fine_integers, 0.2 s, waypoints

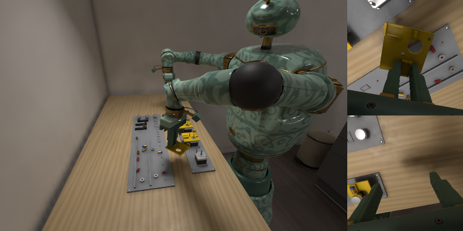R 429 -374 147, -1 0 -100, 0 -100 0, 78. L 479 108 100, 6 5 -100, 71 70 8, 16. Base. Camera 567 620 495, -16 -87 -47, -99 17 1
42927,-37385,14656,-31395,8,114,7793,47901,10781,10045,11999,28577,1022,1556,0,0,0

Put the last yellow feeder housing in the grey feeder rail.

42934,-37380,14664,-31399,10,105,7793,43387,11838,10013,5391,30843,508,670,-7,2,0
